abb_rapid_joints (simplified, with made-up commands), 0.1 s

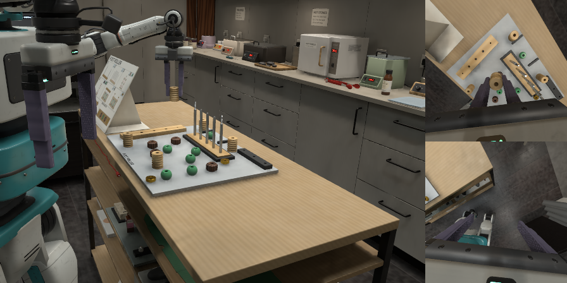R joints 130 52 -97 123 -56 97 -108, 318 -195 274, 0 0 -100, 0 -100 0, 128. L joints 89 104 -70 95 -87 109 -93, 270 607 199, 0 -1 -100, 99 10 0, 34. Torso joints 388. Base. Camera 655 -749 493, -16 93 -32, 98 18 3
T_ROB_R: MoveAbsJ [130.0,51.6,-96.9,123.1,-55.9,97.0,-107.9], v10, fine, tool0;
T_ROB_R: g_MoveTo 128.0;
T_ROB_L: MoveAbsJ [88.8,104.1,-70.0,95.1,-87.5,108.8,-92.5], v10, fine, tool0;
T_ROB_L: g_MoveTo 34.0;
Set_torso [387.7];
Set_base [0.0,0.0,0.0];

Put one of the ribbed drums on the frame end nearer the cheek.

T_ROB_R: MoveAbsJ [130.0,51.6,-96.9,123.0,-55.8,97.1,-107.9], v10, fine, tool0;
T_ROB_L: MoveAbsJ [87.9,94.4,-65.7,83.3,-92.6,112.1,-97.1], v500, fine, tool0;
T_ROB_L: g_MoveTo 24.0;
Set_base [-0.1,0.0,0.0];
